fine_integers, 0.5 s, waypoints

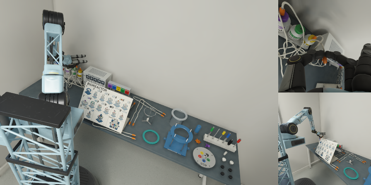R 827 217 1040, 66 -46 -60, 13 -72 68, 0, tips 0 -13 159, 30 121 161, 0 9 160, -30 118 162. Base. Camera -588 -432 2015, 78 1 -62, 15 -97 17
82682,21655,104037,22942,4886,8010,0,0,-1264,15856,3034,12071,16064,0,934,16030,-3034,11838,16230,0,0,0

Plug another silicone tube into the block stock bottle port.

88124,26150,104427,21598,353,15019,20,0,-849,15623,3034,12088,16061,0,384,15705,-3034,11702,16264,5,0,0
